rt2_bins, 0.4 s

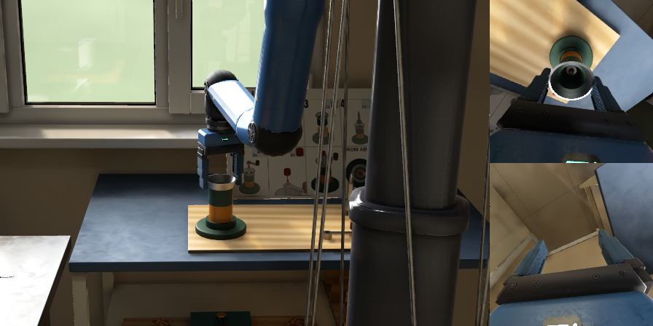R 578 -343 970, 0 0 -100, 0 100 0, 94. L 418 437 891, 0 0 -100, -60 80 0, 73. Base. Camera -1301 -18 1513, 93 21 -31, 23 -97 2

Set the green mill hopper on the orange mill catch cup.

0 128 128 128 128 128 128 0 128 128 128 128 128 128 17 128 128 128
